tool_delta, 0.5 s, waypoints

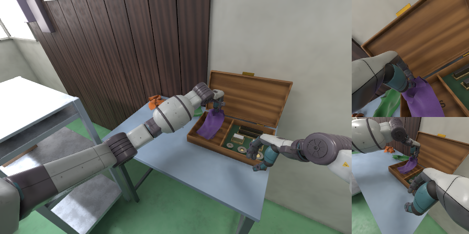R 260 542 393, -38 93 1, 3 0 100, 34, tips 21 31 153, 30 85 154, 6 85 154. L 207 576 804, 15 96 22, -51 27 -82, 0, tips 20 -48 153, 29 -66 155, 6 -61 153. Base. Camera 1554, -5 61 79, 100 8 0

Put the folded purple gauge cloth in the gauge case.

R500500500500500500501t500500500i500501500m500500500 L499492511501500500501t506464484i500525488m501508496 B500500500
